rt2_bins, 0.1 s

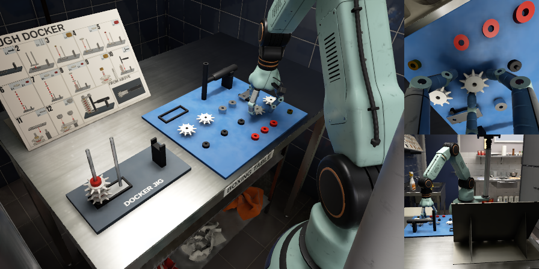R 349 -336 33, 0 0 -100, 85 52 0, 56, tips 0 -36 147, 31 18 146, -31 18 146. Base. Camera -13 423 598, 47 -60 -65, -76 -64 4

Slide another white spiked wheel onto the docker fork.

0 129 128 127 128 128 128 154 128 128 128 128 128 128 128 128 128 128 128 128
